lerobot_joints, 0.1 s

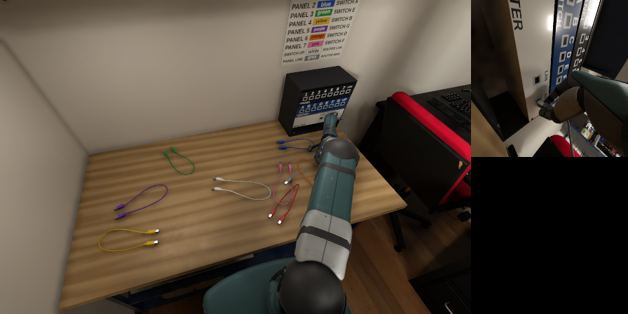R joints 39 80 62 -71 -25, 698 -514 893, 57 -78 -27, 48 4 88, 2, tips 15 34 125, 16 57 126, 6 44 65. Torso joints 613. Base. Head -15 49. Camera 16 153 1562, 64 -17 -75, -26 -97 0
{"j1.pos": 38.8, "j2.pos": 80.3, "j3.pos": 62.1, "j4.pos": -70.5, "j5.pos": -24.6, "grip.pos": 2, "thumb_x.pos": 15.0, "thumb_y.pos": 34.2, "thumb_z.pos": 124.5, "index_x.pos": 16.3, "index_y.pos": 57.0, "index_z.pos": 125.8, "middle_x.pos": 6.4, "middle_y.pos": 44.5, "middle_z.pos": 65.5, "t1.pos": 612.6, "forward.pos": 0.0, "left.pos": 0.0, "turn_left.pos": 0.0, "pan.pos": -14.8, "tilt.pos": 48.7}

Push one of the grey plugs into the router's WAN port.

{"j1.pos": 38.8, "j2.pos": 79.4, "j3.pos": 62.8, "j4.pos": -68.9, "j5.pos": -25.7, "grip.pos": 0, "thumb_x.pos": 15.9, "thumb_y.pos": 40.0, "thumb_z.pos": 122.5, "index_x.pos": 16.9, "index_y.pos": 50.1, "index_z.pos": 123.8, "middle_x.pos": 6.5, "middle_y.pos": 44.3, "middle_z.pos": 64.7, "t1.pos": 612.6, "forward.pos": 0.1, "left.pos": 0.0, "turn_left.pos": 0.0, "pan.pos": -14.8, "tilt.pos": 48.7}
